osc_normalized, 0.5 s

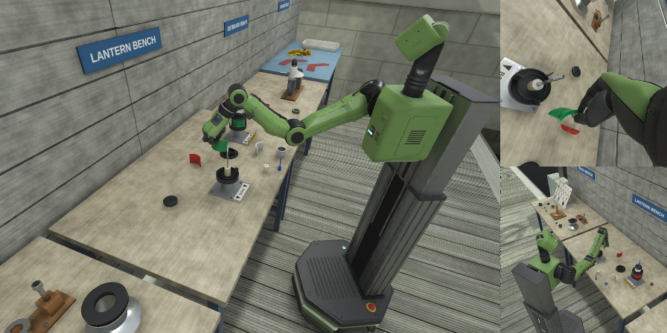R 704 -149 194, 14 -43 -89, 73 65 -20, 0, tips 17 29 125, 20 45 119, 5 42 114, -10 38 59. Base. Camera 687 804 778, -12 -80 -59, -99 11 5

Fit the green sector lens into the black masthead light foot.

[0.101, 0.170, 0.011, -0.009, 0.012, 0.116, 0.99, 0.000, 0.000, 0.000, 0.000, 0.000, 0.000, 0.000, 0.000, 0.000, 0.000, 0.000, 0.000, 0.000, 0.000, -0.001]
